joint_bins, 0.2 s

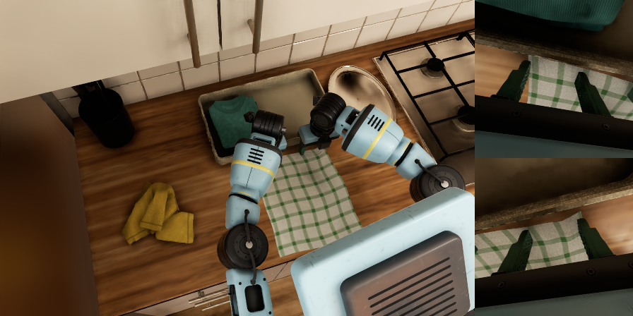R joints 130 5 -104 43 106 -89 37, 665 -94 938, -1 -1 -100, 0 -100 1, 64. L joints 129 -1 -102 35 -75 91 -145, 669 68 937, -1 0 -100, 0 -100 0, 64. Torso joints 361. Base. Camera 253 279 1944, 40 -13 -91, -29 -96 1

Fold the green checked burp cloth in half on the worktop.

127 127 128 126 127 129 127 149 127 127 128 125 128 128 126 148 128 128 128 128
